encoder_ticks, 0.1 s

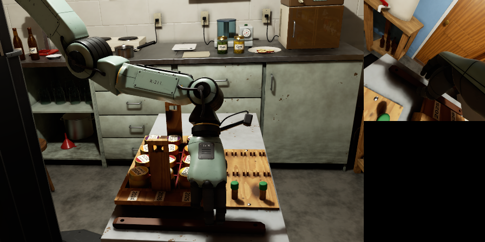R joints 2 35 49 -36 -74 77, 737 -128 54, 0 -1 -100, 32 -95 0, 36, tips 19 29 149, 31 84 150, 8 84 150, -13 48 80. Torso joints 749. Base. Camera 952 -715 531, -40 83 -38, 91 42 -5
2066,2447,2610,1634,1212,2923,36,19,29,149,31,84,150,8,84,150,-13,48,80,749,0,0,2048

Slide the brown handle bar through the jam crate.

2067,2462,2550,1628,1248,2958,36,20,29,149,31,84,150,8,84,150,-13,48,80,749,0,0,2048
